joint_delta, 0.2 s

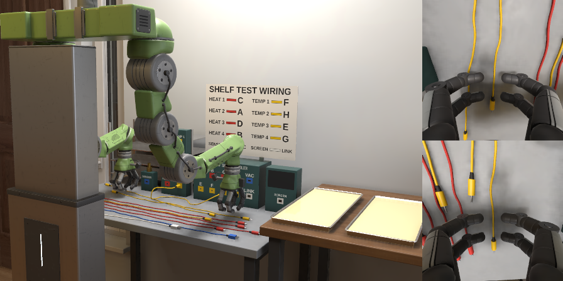R joints 9 7 18 78 134 129 130, 506 -262 824, 0 0 -100, 100 -8 0, 26, tips 19 -21 131, 18 21 131, -18 21 131, -18 -21 131. L joints 11 15 20 64 138 122 122, 548 287 823, 0 0 -100, -100 8 0, 27, tips 18 21 130, 18 -22 131, -18 -21 131, -18 22 130. Torso joints 762. Base. Camera -1061 -1027 1351, 87 48 -14, 48 -88 1

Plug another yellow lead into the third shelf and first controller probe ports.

R539509488486517473477494t500503500i500496499m500497499r500503499 L533522481475518465477495t500499500i500504499m500503499r500497499 B500500500
